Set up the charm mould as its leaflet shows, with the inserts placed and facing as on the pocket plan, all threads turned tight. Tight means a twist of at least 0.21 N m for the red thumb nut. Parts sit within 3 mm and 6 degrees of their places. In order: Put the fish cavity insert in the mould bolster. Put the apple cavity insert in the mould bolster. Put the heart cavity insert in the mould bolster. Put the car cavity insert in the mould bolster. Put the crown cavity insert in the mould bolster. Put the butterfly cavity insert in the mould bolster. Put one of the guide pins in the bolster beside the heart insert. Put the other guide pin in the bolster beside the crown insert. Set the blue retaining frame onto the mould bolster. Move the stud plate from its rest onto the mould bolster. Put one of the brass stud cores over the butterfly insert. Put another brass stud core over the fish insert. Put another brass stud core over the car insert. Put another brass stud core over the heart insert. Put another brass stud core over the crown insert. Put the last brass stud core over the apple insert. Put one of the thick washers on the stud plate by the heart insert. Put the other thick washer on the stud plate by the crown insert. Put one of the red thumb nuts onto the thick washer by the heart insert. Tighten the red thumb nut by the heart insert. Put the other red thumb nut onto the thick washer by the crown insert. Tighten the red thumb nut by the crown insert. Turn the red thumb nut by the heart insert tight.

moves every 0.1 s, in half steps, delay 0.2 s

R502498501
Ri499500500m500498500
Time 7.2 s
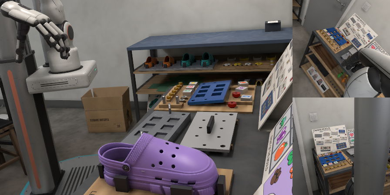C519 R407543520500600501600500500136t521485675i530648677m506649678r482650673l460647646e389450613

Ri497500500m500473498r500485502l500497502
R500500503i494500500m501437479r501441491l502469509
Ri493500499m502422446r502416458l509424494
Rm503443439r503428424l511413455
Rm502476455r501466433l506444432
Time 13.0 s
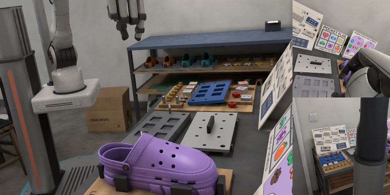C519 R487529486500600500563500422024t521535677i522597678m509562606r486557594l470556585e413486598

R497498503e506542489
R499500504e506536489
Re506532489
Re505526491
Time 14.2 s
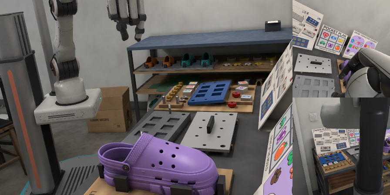C519 R487530486500600500563500422024t521535677i522597678m509562606r486557594l470556585e416502593

R499498507 B500498500
R499498507 B500497500
R500500510 B500496500
R498498512 B500495500
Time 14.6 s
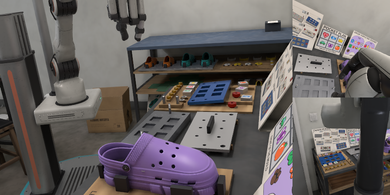C519 R487530486500600500563500422024t521535677i522597678m509562606r486557594l470556585e415502594

R497498513 B501495500
R497496516 B501494500
R499498517 B500493500
R497498516 B500493500
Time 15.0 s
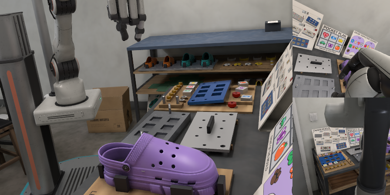C519 R488530487500600500563500422024t521535677i522597678m509562606r486557594l470556585e414500594

R496498517 B500492500
R499498520 B501491500
R499498520 B501491500
R500498523 B500490500
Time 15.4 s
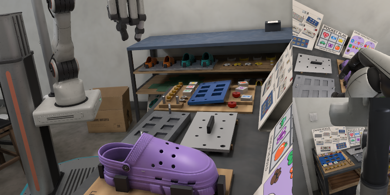C519 R487530486500600500563500422024t521535677i522597678m509562606r486557594l470556585e413498594

R497498526 B500489500
R496498525 B501489500
R497498526 B501489500
R499498527 B501488500
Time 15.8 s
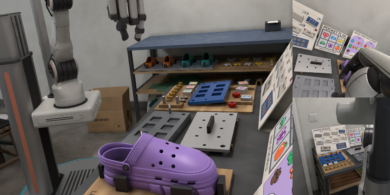C519 R487530486500600500563500422024t521535677i522597678m509562606r486557594l470556585e411495594

R497498529 B500487500
R497498529 B500486500
R497498529 B501486500
R499498530 B501486500
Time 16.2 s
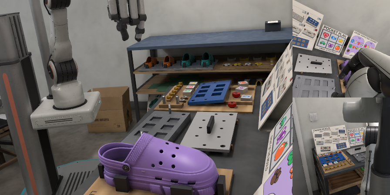C519 R487530487500600500563500422024t521535677i522597678m509562606r486557594l470556585e409493594

R499498533 B501485500
R495498532 B501485500
R495498532 B501484500
R498498534 B501484500
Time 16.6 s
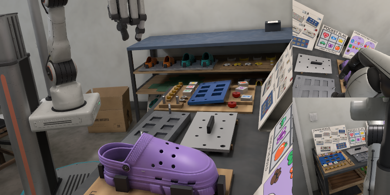C519 R487530487500600500563500422024t521535677i522597678m509562606r486557594l470556585e407491593

R498498534 B500484500
R497500536 B500484500
R495498535 B501483500
R498498534 B501483500
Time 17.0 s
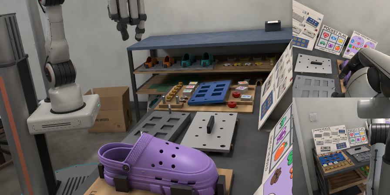C519 R487530487500600500563500422024t521535677i522597678m509562606r486557594l470556585e404490592

R500498536 B501483500
R497498536 B501483500
R497498536 B501482500
R497500536 B501482500
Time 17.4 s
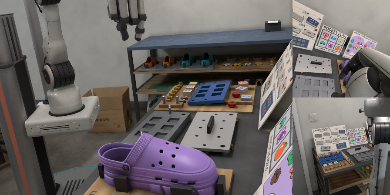C519 R487530487500600500563500422024t521535677i522597678m509562606r486557594l470556585e402489590

R497498536 B501482500
R498500537 B501483500
R498498537 B501483500
R497498536 B501483500
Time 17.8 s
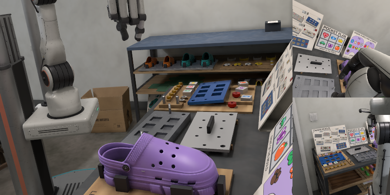C519 R487529487500600499563499422024t521535677i522597678m509562606r486557594l470556585e398488588

R497500536 B501483500
R498500537 B500483500
R498498534 B500482500
R496498533 B501483500
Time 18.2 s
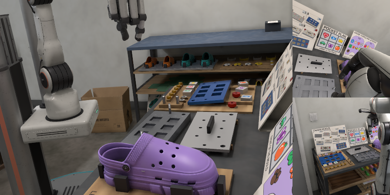C519 R488530487500600500563499422024t521535677i522597678m509562606r486557594l470556585e395488585

R498500534 B501483500
R498500534 B501484500
R498498534 B501484500
R498498532 B501484500
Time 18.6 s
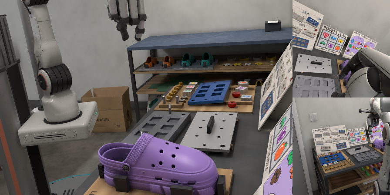C519 R487530487500600500563500422024t521535677i522597678m509562606r486557594l470556585e391488581

R498500532 B501484500
R497500529 B501485500
R497498529 B501486500
R499498530 B500486500
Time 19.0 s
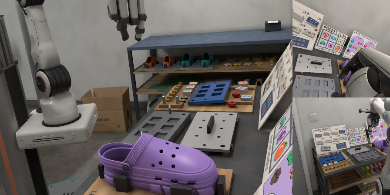C519 R487530487500600500563499422024t521535677i522597678m509562606r486557594l470556585e388489577

R497498529 B500486500
R497500526 B501487500
R499500527 B501487501
R500500526 B501488501
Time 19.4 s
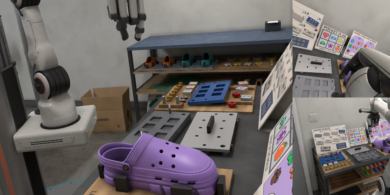C519 R487530487500600500563500422024t521535677i522597678m509562606r486557594l470556585e384489573

R498500522 B500488500
R498500522 B500489499
R498498522 B501490500
R498498522 B501490500
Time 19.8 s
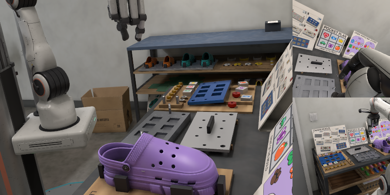C519 R487530487500600500563500422024t521535677i522597678m509562606r486557594l470556585e381490569

R501500518 B500491500
R499500517 B500492500
R497500516 B501492500
R499498514 B501493500
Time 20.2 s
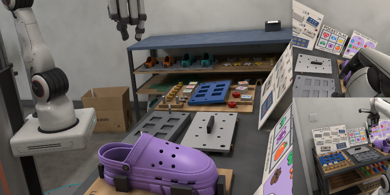C519 R487530487500600500563500422024t521535677i522597678m509562606r486557594l470556585e379490566

R501500511 B500494500
R498500512 B500494500
R498500509 B500495500
R499498507 B500496500
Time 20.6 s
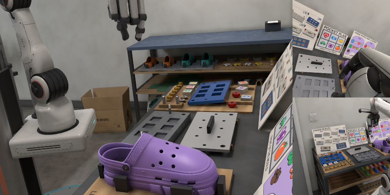C519 R488530487500600500563500422024t521535677i522597678m509562606r486557594l470556585e378491563

R501498508 B500497500
R499498507 B500497500
hold
R499500502
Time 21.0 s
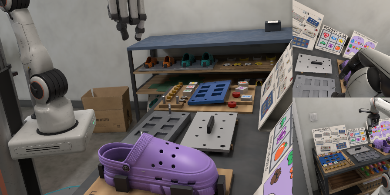C519 R487529487500600500563500422024t521535677i522597678m509562606r486557594l470556585e377491561

hold
hold
hold
R515508504500498500500
R532518511500496500500
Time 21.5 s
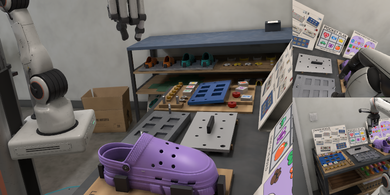C519 R487529487500600500563500422024t521535677i522597678m509562606r486557594l470556585e376491561

R553530520500494500500
R570538525500492500500
R580546528500492500500
R586550531501490498500
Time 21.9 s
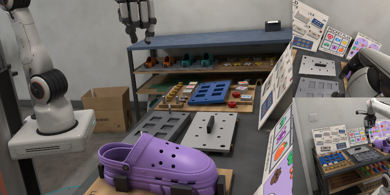C519 R496534490499600500565500424024t521535677i522597678m509562606r486557594l470556585e379490558

R589550533501490498500
R589548533501490496500
R590550534501490496500
R589550533503490497500
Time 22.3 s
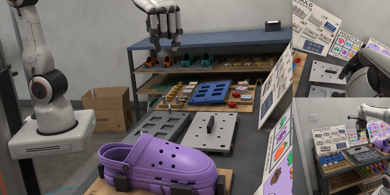C519 R517546498499600500571501430024t521535677i522597678m509562606r486557594l470556585e393488550

R590550531501490498500
R589548530500490497500
R587548532501490496500
R587548532501488496500
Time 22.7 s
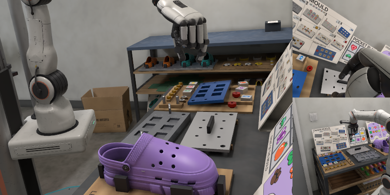C519 R534556504498600500576502435024t521535677i522597678m509562606r486557594l470556585e405488547

R587548532501490496500
R587548532501490496500
R589550533501490496500
R589548530501490496500
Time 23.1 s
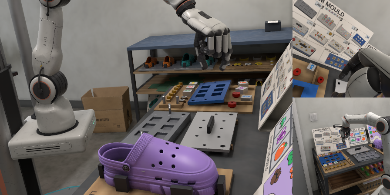C519 R556568511498600500581502442024t521535677i522597678m509562606r486557594l470556585e426493544

R589548530501490496500
R584548529501490496500
R565552524501492496500
R541552515
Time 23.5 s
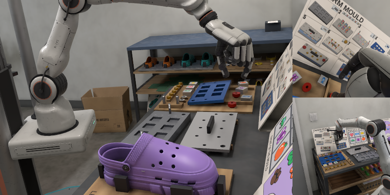C519 R573578517498600501585502447024t521535677i522597678m509562606r486557594l470556585e439499543

R521548506500498497500
R507540501
R498522499
hold
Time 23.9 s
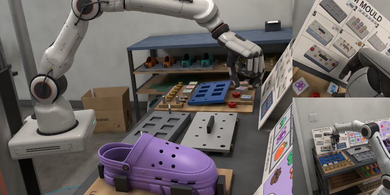C519 R582589520498600501587502450024t521535677i522597678m509562606r486557594l470556585e449506543

hold
hold
hold
R498498499
R500498497
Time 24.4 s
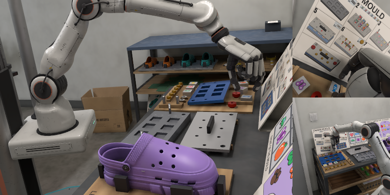C519 R581591520499600501587501450024t521535677i522597678m509562606r486557594l470556585e450506543

R499498494
hold
hold
hold
R497508503
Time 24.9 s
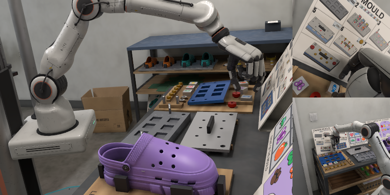C519 R582591520499600501587501450024t521535677i522597678m509562606r486557594l470556585e450506543

R496518505502500501500
R496524502
R498524499
R498524499
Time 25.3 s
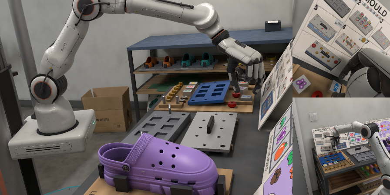C519 R581594520499600501587502450024t521535677i522597678m509562606r486557594l470556585e450506543

R497522500
hold
hold
R500496500
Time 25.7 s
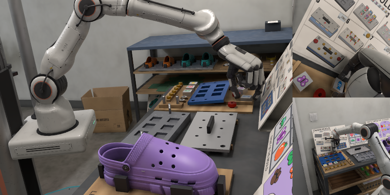C519 R581599520498600501587502450024t521535677i522597678m509562606r486557594l470556585e451507543

hold
Rt500503500i499497500
Rt500505500i500494500
Rt500505500i500494500
Rt500504500i500494500
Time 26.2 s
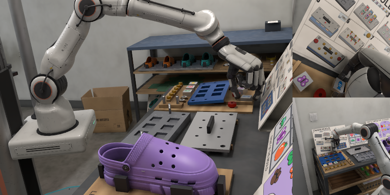C519 R581599520499600501587502450023t521535677i522597678m509562606r486557594l470556585e451507543

Rt500504500
Rt500505499i500493498m500500499l500500499
Rt501516496i502483495m500500496r500500496l501500497
Rt502523493i504476492m500499495l501501496
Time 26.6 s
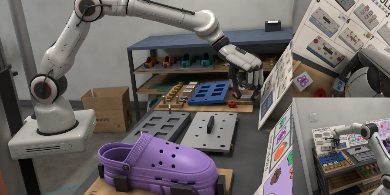C519 R581599520499600501587502450016t521540677i522592679m509562605r486557594l470556585e451507543

R497496500t501520494i503480494m500500495r500500496
R497480500m500500495r500500496l501501496
R497464497t501518495m500500495r500500496
R486452492500492500500i503481495m500500496r500501496l501501497
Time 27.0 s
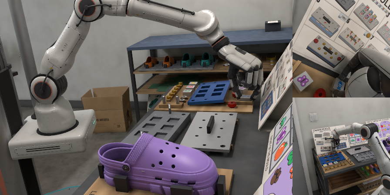C519 R581598520499600501587502450014t521541676i521590678m509562599r486557589l470557580e451507543

R471456482500484500500t501517496i503482495m500500496r500501496l500501497
R453468470501472498500m500500496r500501496l500501497
R440488462500464500500t501515496i502484495m500500496r499501496l500501497
R436498459502460501500t501513497i502486496m500500496r499501496l500501497
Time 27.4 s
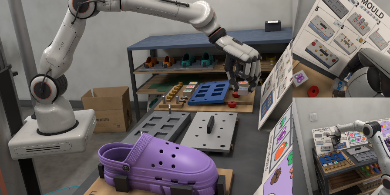C519 R577590518499600501591501458014t521541676i522590678m509562595r486558585l470558577e447504542

R436500459502460501500t501511497i502488496m500501497l500501497
R437498460503462500500i502489497m500502498r500502498
R436498459502462501500t501511498
R434498457502460501500t501515496i501486496r500502499
